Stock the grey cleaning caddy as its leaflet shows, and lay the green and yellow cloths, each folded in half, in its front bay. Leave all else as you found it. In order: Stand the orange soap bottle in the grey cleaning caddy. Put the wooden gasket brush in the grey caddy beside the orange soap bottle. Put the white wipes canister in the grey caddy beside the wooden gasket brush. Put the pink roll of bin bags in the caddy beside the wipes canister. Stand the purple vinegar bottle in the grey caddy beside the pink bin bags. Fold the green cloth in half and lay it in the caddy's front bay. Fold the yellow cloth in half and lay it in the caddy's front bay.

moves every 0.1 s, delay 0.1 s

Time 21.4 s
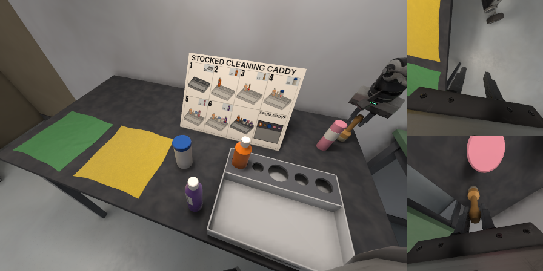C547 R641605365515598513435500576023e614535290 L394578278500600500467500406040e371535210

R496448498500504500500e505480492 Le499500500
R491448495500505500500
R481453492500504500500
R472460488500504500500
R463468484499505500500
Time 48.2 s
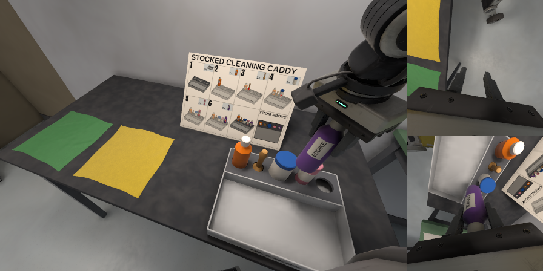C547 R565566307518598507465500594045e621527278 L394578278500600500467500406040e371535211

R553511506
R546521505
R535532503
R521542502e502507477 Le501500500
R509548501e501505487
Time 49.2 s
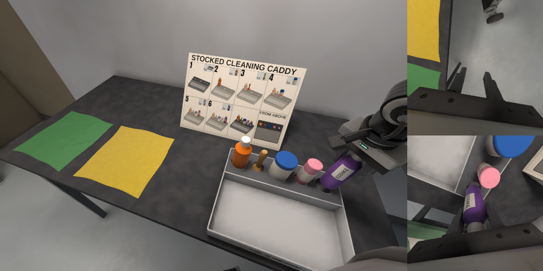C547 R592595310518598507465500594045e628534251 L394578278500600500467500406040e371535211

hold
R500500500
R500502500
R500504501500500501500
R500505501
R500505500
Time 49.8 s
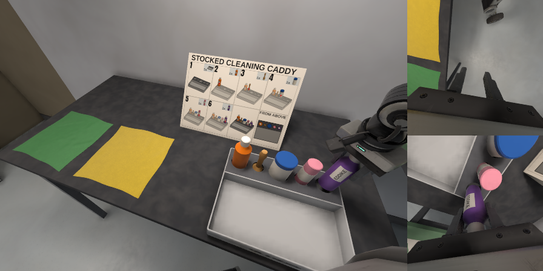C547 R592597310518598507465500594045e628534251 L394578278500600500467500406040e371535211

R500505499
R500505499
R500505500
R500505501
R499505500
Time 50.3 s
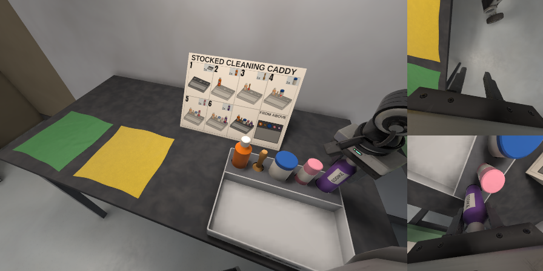C547 R592600310518598507464500593045e628534251 L394578278500600500467500406040e371535211

R500505500
R500505500
R500505500
R500505500
R500505500
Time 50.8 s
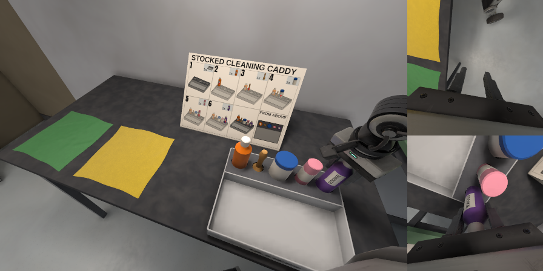C547 R592603310517598507464500593045e628534252 L394578278500600500467500406040e371535211

R500505499
R500505499
R500505500
R500505500
R499505500
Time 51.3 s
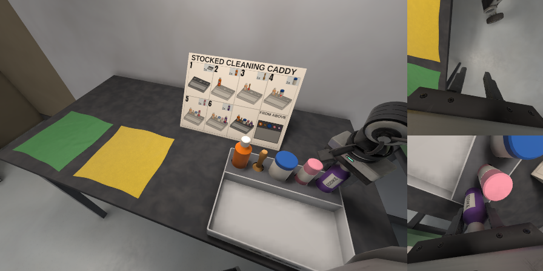C547 R592606310517598507465500594045e628534253 L394578278500600500467500406040e371535211

R499505500
R500505500
R500505500
R500503500
hold
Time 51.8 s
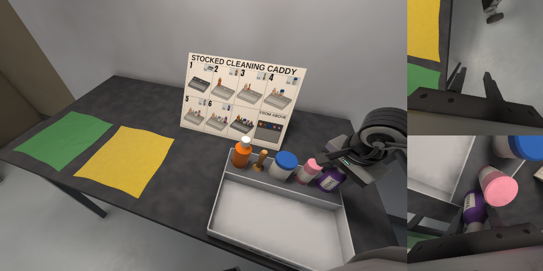C547 R592610310517598507464500593045e628534254 L394578278500600500467500406040e371535211

hold
R500500500500500500518
hold
hold
hold
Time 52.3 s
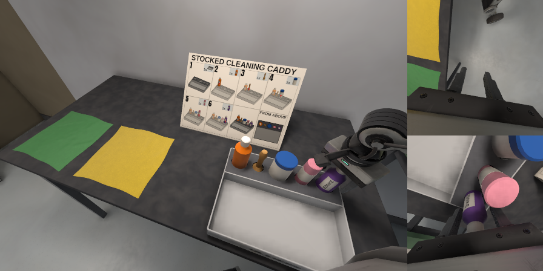C547 R592610310518598507464500593063e628534254 L394578278500600500467500406040e371535211

R500494500 L501500503
R500480500 L502500510
R500468500500501500500 L503501517
R498462500500503501500 L503501520
R491464501500505501500 L503501522
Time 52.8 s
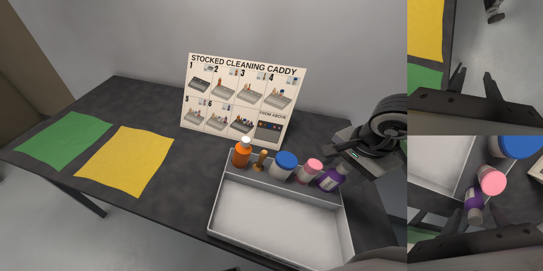C547 R592600310517598507466500594063e628534252 L395578283500600500467500406040e371533215

R477472504499507501500 L503500522
R463481507499508502500 L504500524500501500500
R453486509499508502500 L504501527
R448488509499509502500 L505501528
R446490510499509502500e477489556 L505501529
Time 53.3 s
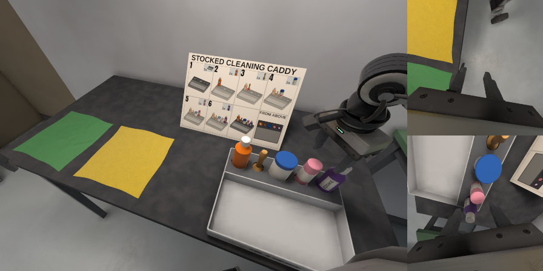C547 R574587313515599504478500598063e626532265 L398578296500600500466500406040e370527228

R446491510500509503500 L504501529501501500500
R446492510500510503500 L504501528
R445494509499510503500 L505500528500501500500
R445494510500509503500 L505500529e508491528
R445494510500509503500 L505501529e509492527
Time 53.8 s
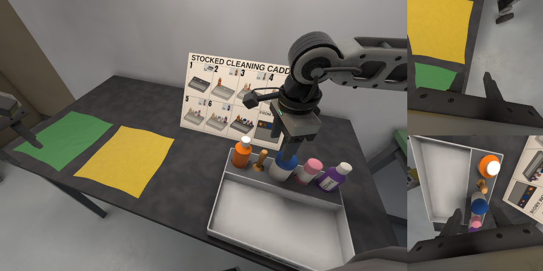C547 R545583318511599500496500600063e610527295 L400579312500600500464500407040e373522244

R445495510500509503500e455491534 L504501529501501500500e510493526
R445496510500509503500 L504501529
R446495510501509503500 L505500529
R445496510501509503500 L506500529
R445497510501509503500 L505501528500501500500
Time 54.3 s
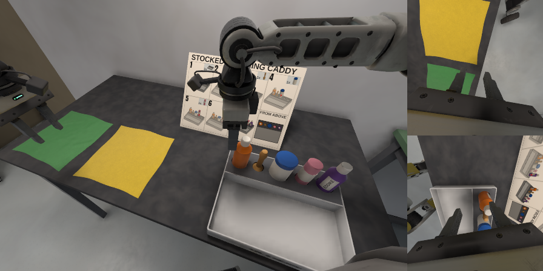C547 R515580324507600499513500599063e586523313 L403579328500600500464500407040e379518258

R445497511501509502500 L504501528
R446497511501509502500 L504501529
R446498511501509503500 L505501529
R445499511501509503500 L505501529500501501500
R446500511501508503500 L504500529
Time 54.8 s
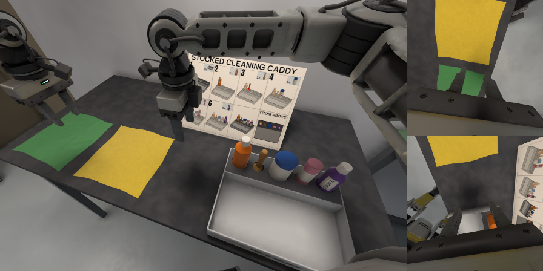C547 R486579330503600499531500595063e558523320 L406579343500600499463499407040e387519272

R447501511501506502500 L504501528
R453502510501504502500 L504501525501500500500
R464504507 L504501519
R479504505 L502500512
R492502503 L501500505
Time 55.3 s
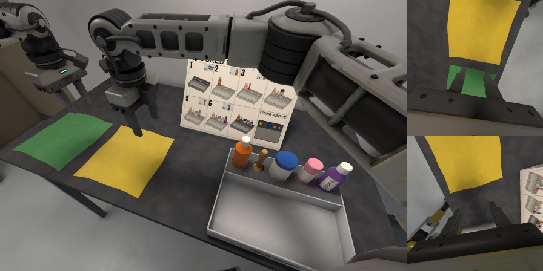C547 R461580334500600499538500592063e533525317 L408580356500600499462500407040e399521284

hold
R500500501
hold
hold
B498500503
B490500513
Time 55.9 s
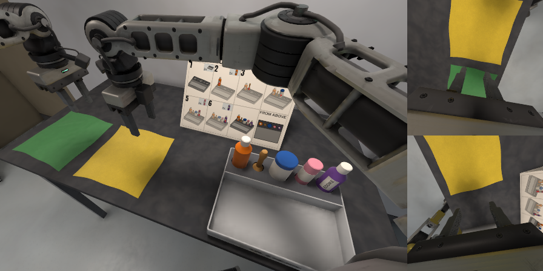C547 R460580335500600500538500592063e530525317 L408580357500600500462500407040e400521285

B479499528
B467499543
R499499497 L499498497 B457498555
L499499498 B450497564
L499499499 B447497570
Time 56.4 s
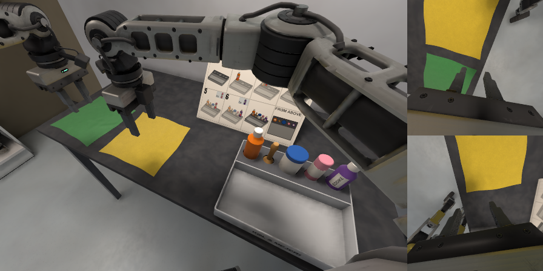C547 R460580335500600500538500592063e532525319 L408580356500600500462500407040e401521290

B446497571
B448497569
B453497563
L501500500 B460497553
L501501501 B469498540
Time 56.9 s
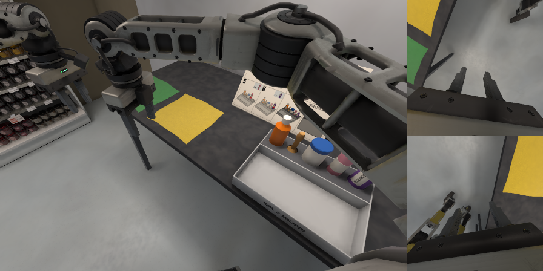C547 R460580335500600500538500592063e531525319 L408580357500600500462500407040e401521290

R501500502500500500500 B481499526
L501501502 B493500512
L502501503 B506500509
R501502502 B518501518
R500501501 L499501501 B529501534
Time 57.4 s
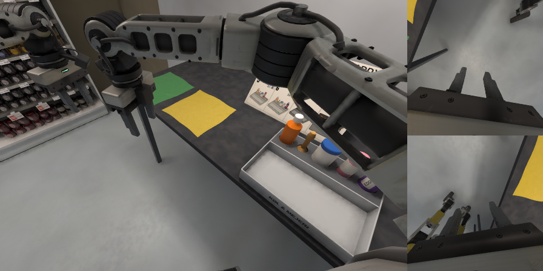C547 R460580335500600501538499592063e530525316 L408579357500600500462500408040e400521285

R498501500 B538502548
L497501500 B546502559
B553503566
R499501501 L499501500 B558504572
B559504574
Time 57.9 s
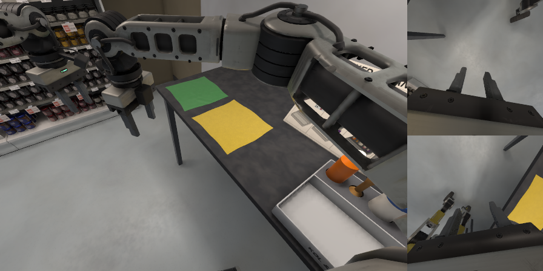C547 R460580335500600500538500592063e533525313 L408580356500600500462500407040e402521285

B558504573
R500499499 B555504568
B549503561
B541502552
B532502541
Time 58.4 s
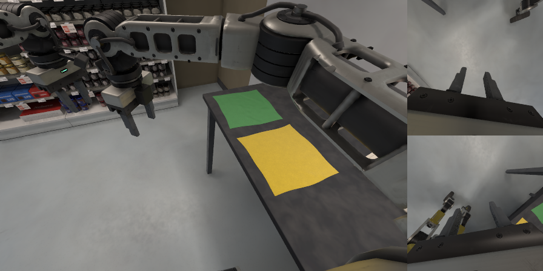C547 R460580335500600500538500592063e532525313 L408580356500600500462500407040e402521284

B521501527
L501499500 B510500512
R502499499 L503499500 B507500496
B515500480
R501501502 B530499464
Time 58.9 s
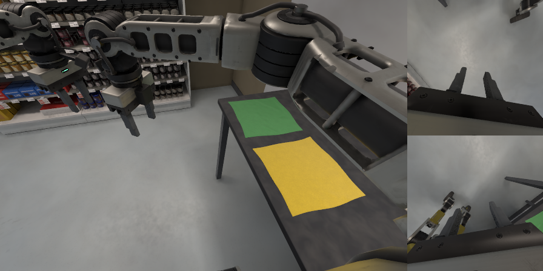C547 R460580335500600501538499592063e529525317 L408580357500600500462500407040e400521284

R501502504 L500502504 B543498451
B553497440
L502500501 B558496433
B561496430
L501500501500501500500 B559496431
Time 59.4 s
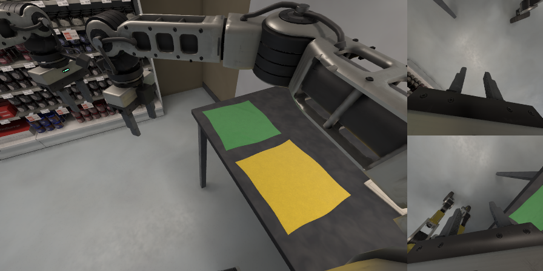C547 R461580335500600500538500592063e529525314 L409580357500600500462500407040e400521279

B555497436
R501500499 B547498445
B536498458
L499499498 B523499472
R499499498 L499499497 B510500487
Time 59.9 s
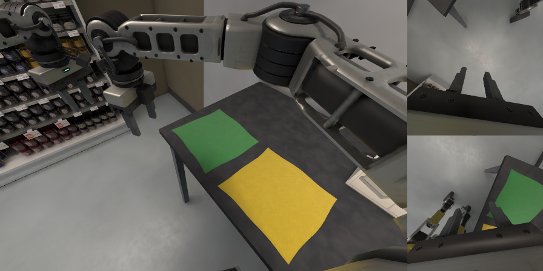C547 R461580335500600500538500592063e530525315 L409580357500600499461499408040e400521283

L498499497501499500500 B502500491
R498499498 B500500483
R501500500 L501499500500500500500 B501500468
L502500502 B503500455
B505500444
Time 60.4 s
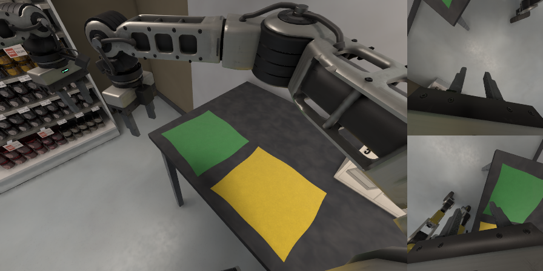C547 R460580335500600500538500592063e529525317 L408580357500600500462500408040e399521283

L501500501 B506500435
R501500501 B506500428
B506500426
B505499426
B505499428
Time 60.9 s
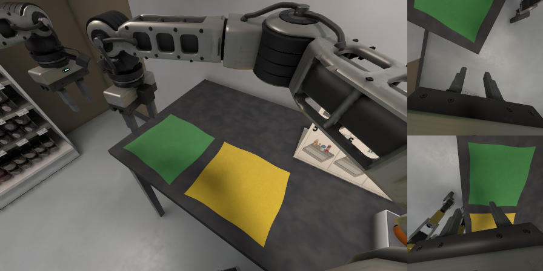C547 R461580335500600500538500592063e528525317 L409580357500600500462500408040e399521282

B505500434
B504500442
R499500499 B503500452
B503500464
R499500499 L499500499 B502500478
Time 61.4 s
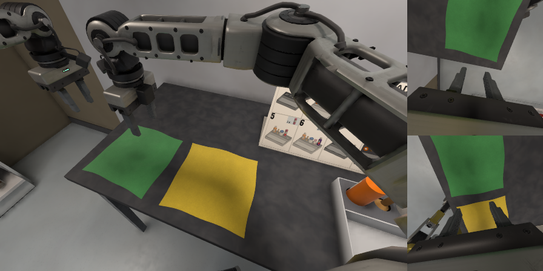C547 R461580335500600500538500592063e529525317 L408580357500600500462500408040e400521284

R498500500
L498500499
hold
R500500500
hold
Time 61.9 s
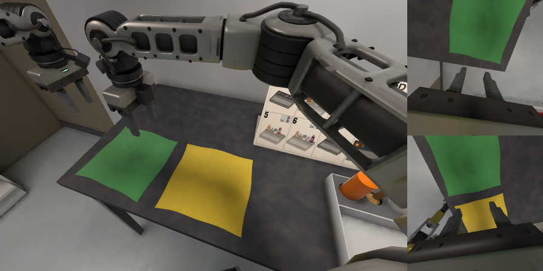C547 R460580335500600500538500592063e530525317 L408580357500600500462500408040e400521285

hold
R500502500500500500477 L500502500
R500512500 L500512500
R499524500 L499524501
R498535500 L499535501
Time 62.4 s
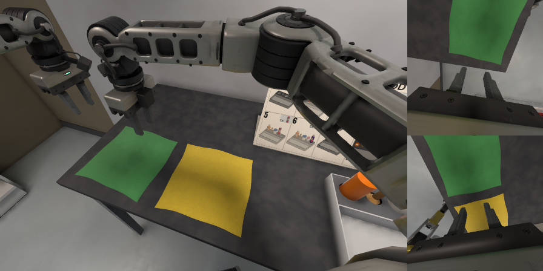C547 R460584335500600500538500592040e530526317 L408583357500600500462500408040e400522285

R498542500500501500500 L499542501500501500500
R498545500 L499545501
R499545500500501500500 L499546501
R499544499 L499545501501501500500
R499542500 L499542500
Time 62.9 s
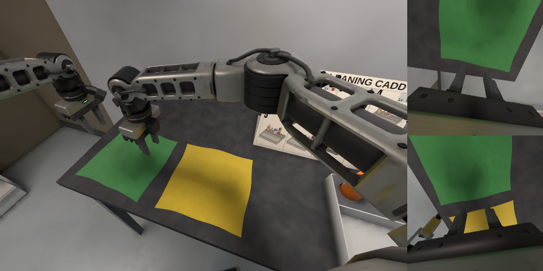C547 R459607335500600500539500592040e528538316 L408606357500600500461500408040e402534287

R499534500 L500533500
R500524500 L500524500
R500512500500501501500 L500512500
hold
R500500500
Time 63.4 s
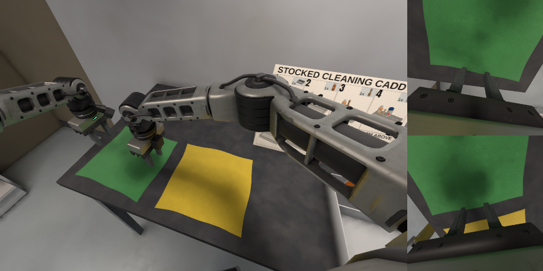C547 R459620335500600500540500592040e526546314 L407620357500600500460500408040e405542289

hold
R500502499 L499502500
R501511497500499499500 L497512497
R502521495500498499500 L496522495499499500500
R501522496 L497522496
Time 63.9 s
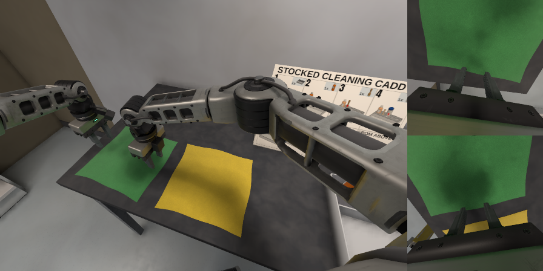C547 R459623334500600500539500592040e525547314 L407623357500600500460500408040e405543288

R500516498 L500516498
R500510500 L500510500
R500507500 L500507500
R500505500 L500505500
R500504500 L500504500
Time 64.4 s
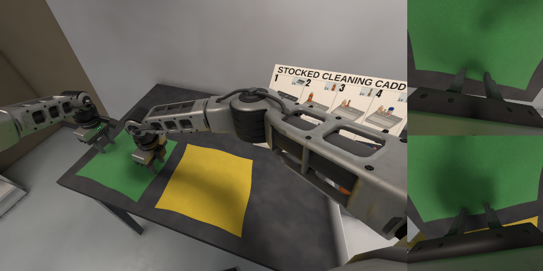C547 R459630333500600500539500592040e524552312 L406630356500600500461500408040e408549289

hold
hold
R500505500 L500505500
R500506500
L500506500
hold
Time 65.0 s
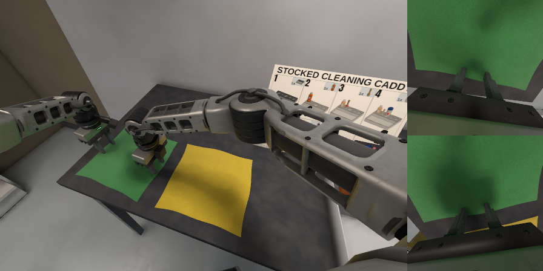C547 R459630334500600500539500592040e524552312 L406630356500600500461500408040e408549290

hold
R500506500500500500490 L500506500500500500490
R500506500500500500490 L500506500500500500490
R500506500500500500490 L500506499500500500490
R501506501500500500490 L500506500499500499490
R501506501500500499490 L500506500499500499490
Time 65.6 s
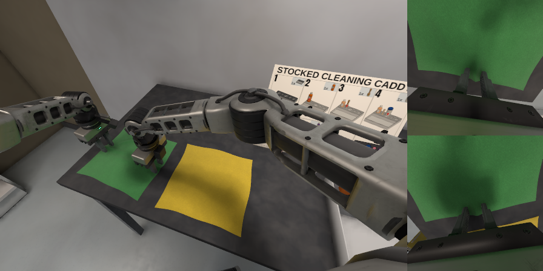C547 R459630334500600500538500592028e524552312 L406630356499600501461500408025e408549289

R501506501500500499490 L500506500500500500490
R501506501500500500490 L500506499500500500492
R502506501500500500493 L500506499499500500493
R502506502500501499494
hold
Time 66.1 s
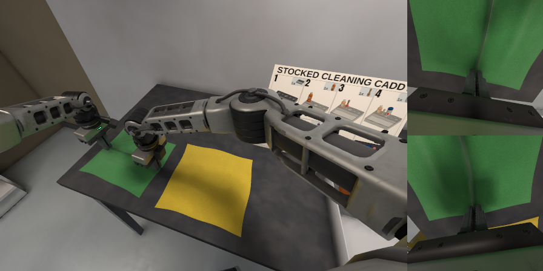C547 R459630333500600500538500593006e524552313 L406630357500600500461500408004e408549290

hold
R502506501500500500500
hold
hold
hold
